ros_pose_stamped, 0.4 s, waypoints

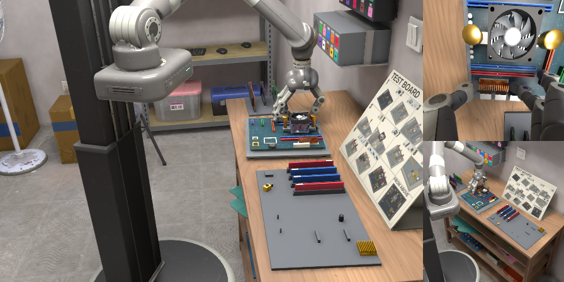R 471 379 55, 1 1 -100, -96 -29 -2, 58, tips 0 -41 175, 30 95 176, 0 40 178, -30 95 176. Base. Camera 713 -1104 717, -33 83 -46, 94 34 -7
pose: {position: {x: 0.4714, y: 0.3787, z: 0.0550}, orientation: {x: -0.804, y: 0.595, z: -0.003, w: 0.007}}
gripper: {position: 0.0577}
thumb: {thumb_x: 0.0000, thumb_y: -0.0407, thumb_z: 0.1747}
index: {index_x: 0.0303, index_y: 0.0954, index_z: 0.1757}
middle: {middle_x: 0.0000, middle_y: 0.0403, middle_z: 0.1776}
ring: {ring_x: -0.0303, ring_y: 0.0950, ring_z: 0.1762}
base: {forward: 0.0000, left: 0.0000, turn_left: 0.000}

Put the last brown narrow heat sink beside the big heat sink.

pose: {position: {x: 0.4706, y: 0.3788, z: 0.0554}, orientation: {x: -0.804, y: 0.595, z: -0.003, w: 0.008}}
gripper: {position: 0.0711}
thumb: {thumb_x: 0.0000, thumb_y: -0.0496, thumb_z: 0.1758}
index: {index_x: 0.0303, index_y: 0.1102, index_z: 0.1674}
middle: {middle_x: 0.0000, middle_y: 0.0452, middle_z: 0.1776}
ring: {ring_x: -0.0303, ring_y: 0.1133, ring_z: 0.1656}
base: {forward: 0.0000, left: 0.0000, turn_left: 0.001}
